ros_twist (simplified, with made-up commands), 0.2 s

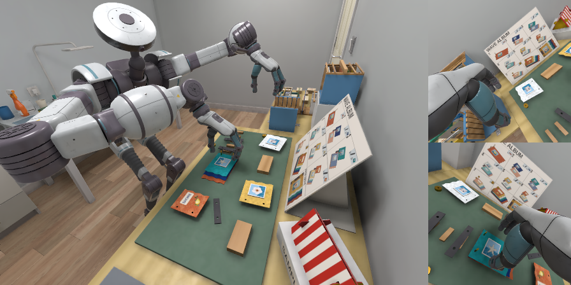R 685 -47 79, -1 -3 -100, 98 18 -1, 77, tips 22 9 153, 30 107 154, 6 107 155. L 700 277 230, 1 1 -100, -100 -4 -1, 77, tips 21 -9 153, 30 -106 154, 6 -106 155. Camera 1048 -542 506, -54 65 -53, 80 60 -7

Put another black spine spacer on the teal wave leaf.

right_twist: {linear: {x: -0.028, y: 0.047, z: 0.020}, angular: {x: 0.00, y: 0.00, z: -0.02}}
right_gripper: {position: 0.077}
right_thumb: {thumb_x: 0.000, thumb_y: 0.000, thumb_z: 0.000}
right_index: {index_x: 0.000, index_y: 0.000, index_z: 0.000}
right_middle: {middle_x: 0.000, middle_y: 0.000, middle_z: 0.000}
left_twist: {linear: {x: 0.000, y: 0.000, z: 0.000}, angular: {x: 0.00, y: 0.00, z: 0.00}}
left_gripper: {position: 0.077}
left_thumb: {thumb_x: 0.000, thumb_y: 0.000, thumb_z: 0.000}
left_index: {index_x: 0.000, index_y: 0.000, index_z: 0.000}
left_middle: {middle_x: 0.000, middle_y: 0.000, middle_z: 0.000}
